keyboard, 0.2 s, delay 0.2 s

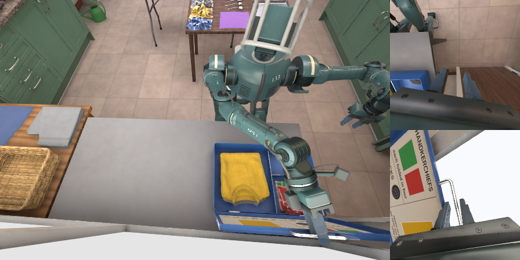R 274 503 -30, 28 42 -86, -3 -89 -45, 24. L 688 752 402, -2 100 -1, 95 1 -32, 41. Base. Camera 1725, -4 89 46, 100 5 0

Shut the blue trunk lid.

R> x3
